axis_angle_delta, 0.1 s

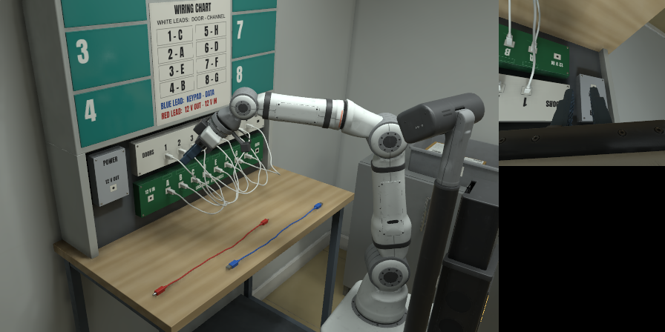R 559 291 283, 61 33 -72, -49 87 -1, 22. Base. Camera -236 1134 774, 52 -75 -41, -81 -58 2

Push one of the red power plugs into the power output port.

position: -2.8 3.1 -2.8; rotation: 0.04 -0.03 1.00 10.0
base: 0.0 0.0 0.0
